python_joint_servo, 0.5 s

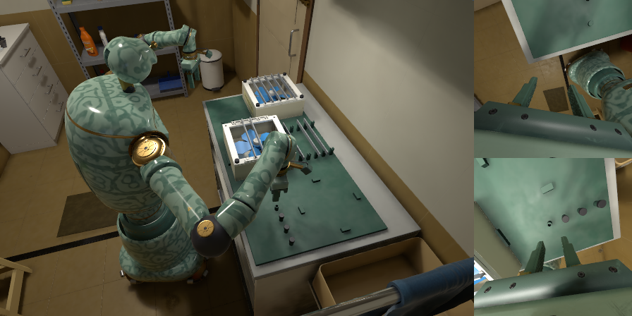R joints 117 88 -91 117 140 -125 97, 407 -442 943, 0 0 -100, -42 -91 0, 32. L joints 109 58 -73 122 154 -135 -107, 429 249 994, 0 0 -100, -69 -72 0, 60. Torso joints 212. Base. Camera 75 -841 1659, 31 61 -73, 87 -49 -4
right.servo_j([2.045, 1.540, -1.596, 2.034, 2.436, -2.179, 1.698])
right.gripper.move(0.032)
left.servo_j([1.902, 1.010, -1.272, 2.137, 2.694, -2.356, -1.860])
left.gripper.move(0.060)
torso.move(0.212)
base.move(0.000, 0.000, 0.000)

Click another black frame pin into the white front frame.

right.servo_j([1.953, 1.583, -1.636, 1.929, 2.256, -2.008, 1.649])
left.servo_j([1.903, 1.009, -1.273, 2.137, 2.695, -2.356, -1.859])
